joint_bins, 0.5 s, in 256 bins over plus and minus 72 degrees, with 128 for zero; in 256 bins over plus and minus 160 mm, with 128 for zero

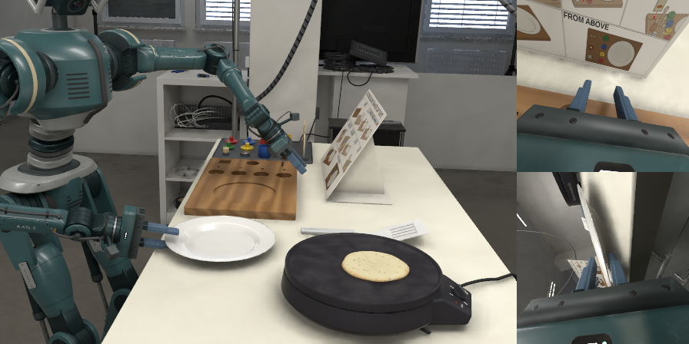R joints -5 43 -29 108 57 -4 67, 463 -163 875, 80 56 -22, -19 -12 -98, 24. L joints 90 58 -117 95 -142 49 -93, 584 384 917, 63 24 -74, 35 -94 0, 42. Torso joints 444. Base. Camera 1130 -1203 1432, -38 87 -30, 91 41 3

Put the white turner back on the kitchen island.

128 128 128 128 128 128 128 0 128 128 128 128 128 128 128 97 128 128 128 128
